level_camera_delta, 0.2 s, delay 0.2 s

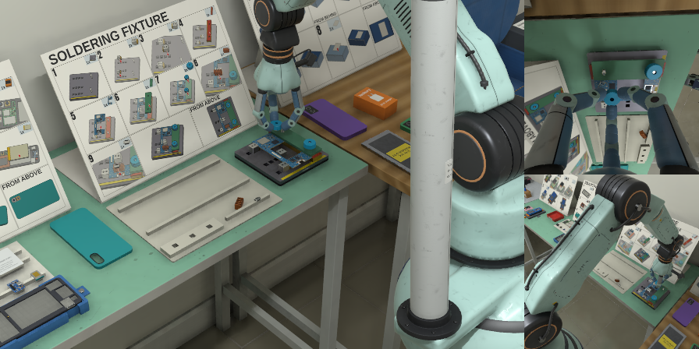R 35 968 1510, -1 100 -1, 19 0 -98, 19, tips 0 -17 146, 16 9 146, -15 9 146. Base. Camera 1841, 0 59 81, 100 -1 0

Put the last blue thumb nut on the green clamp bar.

R515510530500492500485t500506497i493497497m506495497
